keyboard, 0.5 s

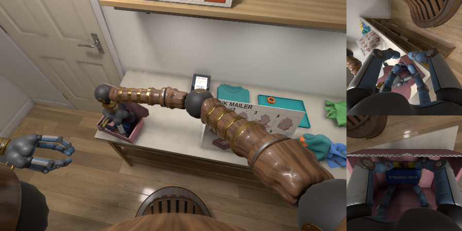R -299 821 447, 0 100 0, -38 0 93, 83, tips 0 -51 179, 52 0 179, 0 51 179, -52 0 179. L -435 645 200, 75 67 3, -44 53 -72, 39, tips 0 29 179, 29 0 179, 0 -29 179, -29 0 179. Base. Head 0 58. Camera 1679, 0 85 53, 100 0 0

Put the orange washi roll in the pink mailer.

R> d6 r57 s12 x8 thumb 0 5 0 index -5 0 0 middle 0 -5 0 ring 6 0 0
